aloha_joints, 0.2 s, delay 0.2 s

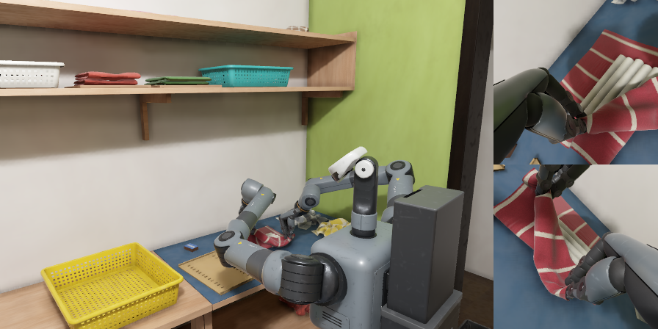R joints -48 127 45 106 -86 42 -143, 540 -270 54, 1 -1 -100, 100 3 1, 0, tips 15 38 125, 24 51 125, 6 51 125, -13 48 121. L joints 83 14 -56 71 58 -81 44, 636 -146 85, -13 3 -99, -89 43 13, 0, tips 17 -37 124, 24 -52 125, 6 -50 126, -13 -48 121. Torso joints 465. Base. Camera -389 834 663, 72 -67 -20, -69 -73 -2
[1.453, 0.251, -0.977, 1.245, 1.016, -1.410, 0.764, 0.00, 0.017, -0.037, 0.124, 0.024, -0.052, 0.125, 0.006, -0.050, 0.126, -0.013, -0.048, 0.121, -0.845, 2.212, 0.791, 1.845, -1.508, 0.728, -2.491, 0.00, 0.015, 0.038, 0.125, 0.024, 0.051, 0.125, 0.006, 0.051, 0.125, -0.013, 0.048, 0.121, 0.465, 0.000, 0.000, 0.000]

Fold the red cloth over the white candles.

[1.458, 0.239, -0.979, 1.215, 1.023, -1.405, 0.751, 0.00, 0.018, -0.054, 0.119, 0.023, -0.041, 0.121, 0.006, -0.043, 0.122, -0.013, -0.048, 0.121, -0.849, 2.223, 0.799, 1.790, -1.434, 0.757, -2.556, 0.00, 0.018, 0.056, 0.119, 0.023, 0.041, 0.121, 0.006, 0.046, 0.123, -0.013, 0.048, 0.121, 0.465, 0.000, 0.000, 0.000]
